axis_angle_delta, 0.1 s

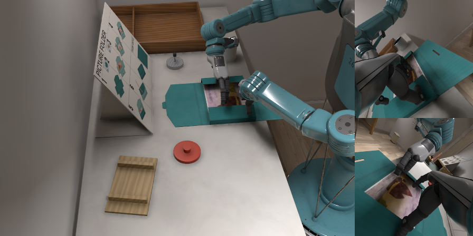R 508 -224 36, 4 17 -98, 21 96 18, 96, tips 15 -37 106, 21 91 126, 4 130 108. L 449 -149 31, -2 -8 -100, 22 97 -9, 31, tips 16 -15 107, 16 -79 108, 6 -44 74. Base. Camera 955 696 931, -21 -68 -71, -95 31 -2

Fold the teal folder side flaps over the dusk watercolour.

right position: 0.1 0.2 -1.5; rotation: -0.97 0.23 0.00 6.9; thumb: 0.0 0.0 0.0; index: 0.0 0.0 0.0; middle: 0.0 -0.1 0.0
left position: -0.2 -0.5 -1.0; rotation: -0.77 -0.62 0.14 0.1; gripper: 3.0; thumb: 0.1 0.0 0.0; index: 0.0 0.0 0.0; middle: 0.0 0.0 0.0
base: 0.0 0.0 0.0
